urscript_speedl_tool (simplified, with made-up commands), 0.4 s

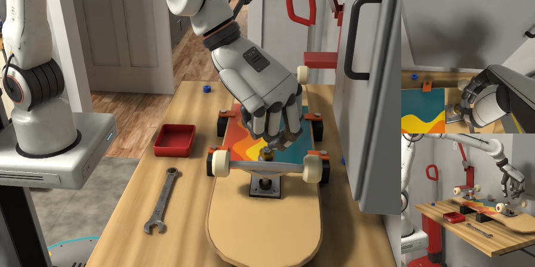R 108 398 688, 4 98 22, 74 11 -66, 20, tips 21 46 177, 33 87 178, 9 87 178, -14 57 94, -31 55 85. Base. Camera 573, -2 50 87, 100 4 0

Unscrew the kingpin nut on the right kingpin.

speedl(in_tool([-0.001, -0.004, 0.013, 0.01, 0.00, 0.62]), a=5)
rq_move(218)
set_thumb([0.000, 0.000, 0.000])
set_index([0.000, 0.000, 0.000])
set_middle([0.000, 0.000, 0.000])
set_ring([0.000, 0.000, 0.000])
set_little([0.000, 0.000, 0.000])
set_base([0.000, 0.000, 0.000])
